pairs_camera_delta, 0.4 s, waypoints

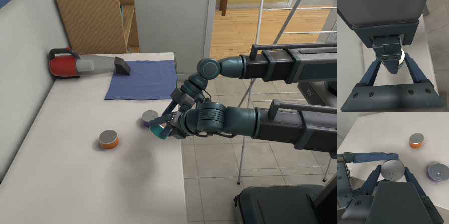R -20 51 774, -60 78 19, -23 -39 89, 65. L -23 55 773, -54 17 83, 77 48 41, 65. Camera 696, -2 -72 -70

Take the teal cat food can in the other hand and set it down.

R: position x=+0 y=+1 z=-1 rotation rx=+0.0 ry=+0.0 rz=-0.1 grip=-10 | L: position x=+0 y=+0 z=+1 rotation rx=-0.1 ry=+0.1 rz=+0.0 grip=+15
